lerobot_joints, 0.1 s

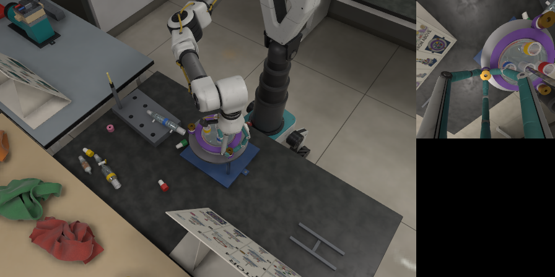R joints 84 -8 -77 60 -105 98 41, 526 219 178, -1 1 -100, -91 -41 0, 23, tips 0 -17 199, 16 9 199, -15 9 199. Torso joints 333. Base. Camera 970 630 1130, -37 -43 -82, -74 67 -2
{"j1.pos": 83.9, "j2.pos": -7.8, "j3.pos": -76.6, "j4.pos": 59.6, "j5.pos": -105.0, "j6.pos": 97.7, "j7.pos": 41.0, "grip.pos": 13, "thumb_x.pos": 0.0, "thumb_y.pos": -17.4, "thumb_z.pos": 199.2, "index_x.pos": 15.7, "index_y.pos": 9.1, "index_z.pos": 199.0, "middle_x.pos": -15.4, "middle_y.pos": 9.0, "middle_z.pos": 199.4, "t1.pos": 333.4, "forward.pos": 0.0, "left.pos": 0.0, "turn_left.pos": 0.0}

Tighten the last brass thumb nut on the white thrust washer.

{"j1.pos": 82.4, "j2.pos": -7.9, "j3.pos": -74.2, "j4.pos": 60.2, "j5.pos": -107.6, "j6.pos": 99.1, "j7.pos": 67.3, "grip.pos": 5, "thumb_x.pos": 0.0, "thumb_y.pos": -4.4, "thumb_z.pos": 195.2, "index_x.pos": 1.6, "index_y.pos": 1.7, "index_z.pos": 193.5, "middle_x.pos": -0.4, "middle_y.pos": -1.5, "middle_z.pos": 193.4, "t1.pos": 333.6, "forward.pos": 0.0, "left.pos": -0.1, "turn_left.pos": 0.0}
